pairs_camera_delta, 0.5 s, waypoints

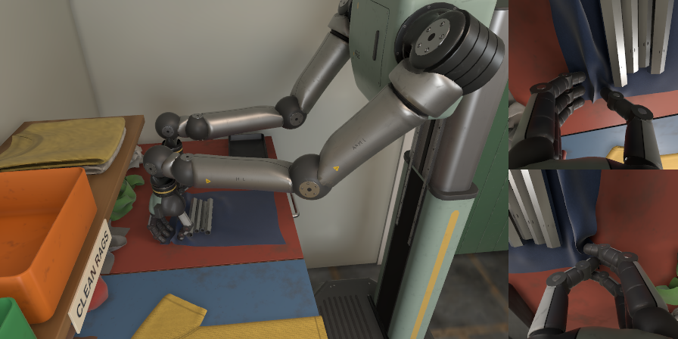R -238 74 1173, 0 84 54, -100 4 -6, 0, tips 0 0 140, 23 -4 141, 0 16 147, -23 -5 141. L -219 176 1017, 3 84 55, 96 14 -25, 22, tips 0 20 143, 23 -20 146, 0 -20 146, -23 -20 146. Base. Camera 1511, -3 -84 -54

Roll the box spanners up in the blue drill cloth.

R: position x=+1 y=+3 z=+3 rotation rx=+0.0 ry=+0.3 rz=-0.3 thumb thumb_x=+0 thumb_y=+16 thumb_z=-10 index index_x=+0 index_y=-2 index_z=-1 middle middle_x=+0 middle_y=-23 middle_z=-9 ring ring_x=+0 ring_y=+0 ring_z=+0 | L: position x=+1 y=+3 z=+1 rotation rx=+0.0 ry=+0.0 rz=-0.1 grip=-19 thumb thumb_x=+0 thumb_y=-10 thumb_z=-2 index index_x=+0 index_y=+8 index_z=-1 middle middle_x=+0 middle_y=+8 middle_z=-1 ring ring_x=+0 ring_y=+8 ring_z=-1 | base forward=+0 left=+0 turn_left=+0.0
